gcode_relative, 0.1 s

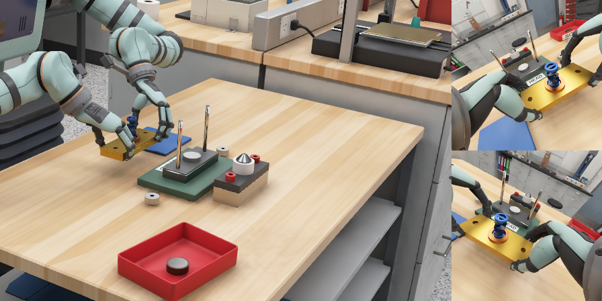R 484 -107 59, 0 39 -92, 100 0 0, 48, tips 12 8 105, 18 68 105, 3 68 105. L 483 5 59, 0 -39 -92, -100 0 0, 48, tips 12 -9 105, 17 -69 105, 3 -69 105. Base. Camera 1242 -1230 619, -39 84 -38, 89 45 8

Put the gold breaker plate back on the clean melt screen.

T1 G91 G1 X0.3 Y0.2 Z2.0 A0.0 B0.0 C0.0 S32.7
T2 G91 G1 X-0.1 Y-0.1 Z2.1 A0.0 B0.0 C0.0 S32.7
